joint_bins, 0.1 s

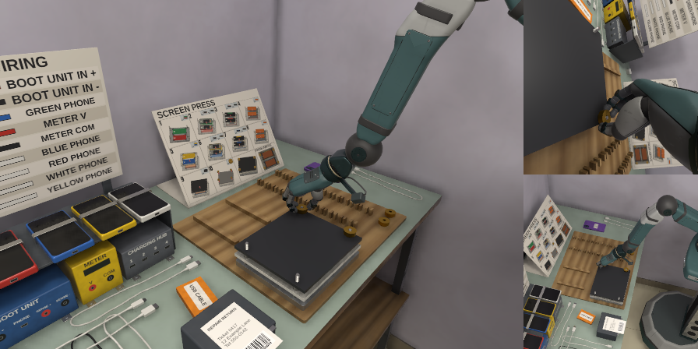R joints -19 51 112 -27 -37, 591 180 84, 31 -27 -91, 67 74 0, 20, tips 14 28 124, 23 64 125, 6 62 124. Torso joints 743. Base. Camera 82 735 563, 68 -57 -46, -63 -77 1

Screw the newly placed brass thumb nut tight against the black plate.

129 128 125 136 141 15 128 128 128 128 128 128 128 128 128 128 128 128 128
